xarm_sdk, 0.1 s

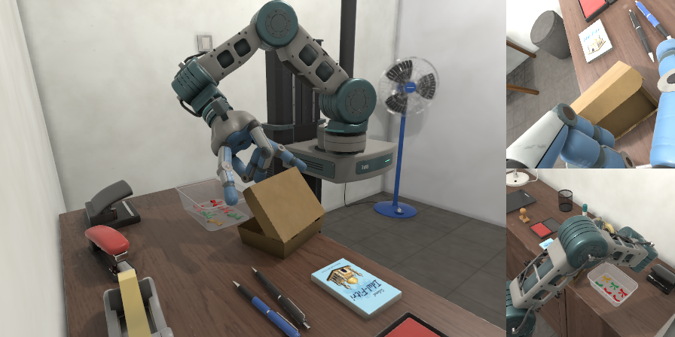R 294 -451 108, 70 22 -68, -65 -20 -74, 0, tips 0 22 128, 105 0 151, 0 -18 96, -105 0 152. Camera 716 -761 286, -81 52 -28, 55 83 -4
arm.set_servo_cartesian([294.3, -450.9, 107.6, -132.7, 0.1, -73.0])
arm.set_gripper_position(0)
arm.move_thumb(0.0, 21.7, 127.9)
arm.move_index(105.5, 0.0, 151.5)
arm.move_middle(0.0, -18.3, 95.6)
arm.move_ring(-105.3, 0.0, 151.5)

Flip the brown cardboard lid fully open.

arm.set_servo_cartesian([294.3, -451.2, 106.1, -120.7, 0.0, -73.1])
arm.move_thumb(0.0, 28.2, 120.8)
arm.move_index(105.4, 0.0, 151.6)
arm.move_middle(0.0, -23.5, 95.3)
arm.move_ring(-105.2, 0.0, 151.6)
